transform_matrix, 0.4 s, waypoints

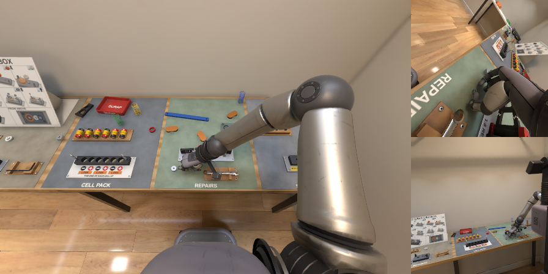R 375 58 5, 0 0 -100, 0 100 0, 9, tips 14 24 90, 15 55 92, 5 37 61, -8 34 55. Base. Head 0 56. Camera 122 -1 621, 56 0 -83, 0 -100 0
matrix: -1.000 0.001 -0.002 0.375 0.001 1.000 0.002 0.058 0.002 0.002 -1.000 0.005; gripper: 0.009; thumb: 0.014 0.024 0.090; index: 0.015 0.055 0.092; middle: 0.005 0.037 0.061; ring: -0.008 0.034 0.055
base: 0.000 0.000 0.000
head: 0.001 0.976

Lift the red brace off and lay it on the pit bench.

matrix: -1.000 0.002 -0.001 0.388 0.002 1.000 0.002 0.048 0.001 0.002 -1.000 0.071; gripper: 0.010; middle: 0.005 0.037 0.062
head: 0.000 0.974
